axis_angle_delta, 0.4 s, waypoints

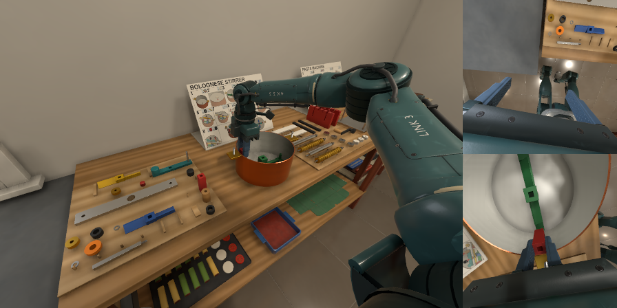R 569 -288 107, -1 0 -100, -100 -4 1, 21. L 291 248 311, 0 0 -100, 0 -100 0, 110. Base. Head -24 36. Camera 109 -36 477, 74 -33 -59, -41 -91 0

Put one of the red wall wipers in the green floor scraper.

right position: -0.1 0.0 -0.8; rotation: -0.79 -0.61 -0.08 0.1; gripper: 1.1
left position: 0.0 0.0 0.0
base: 0.0 0.0 0.0
head: -0.1 0.0
